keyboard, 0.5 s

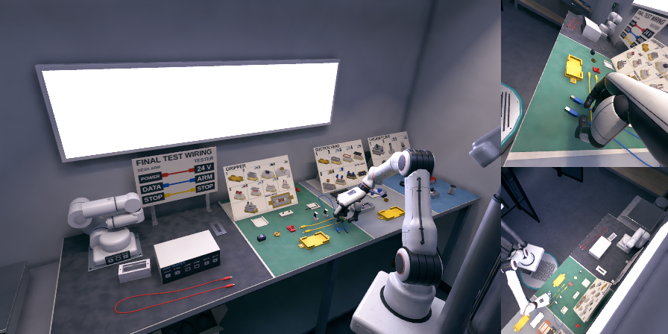R 518 886 1223, -3 99 -10, -99 -4 -11, 8, tips 24 46 155, 25 88 156, 9 61 105, -14 57 94, -30 56 85. Base. Camera 921, 1 42 91, 100 -2 0

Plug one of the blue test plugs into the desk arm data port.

> d1 f25 s14 i4 j2 x1
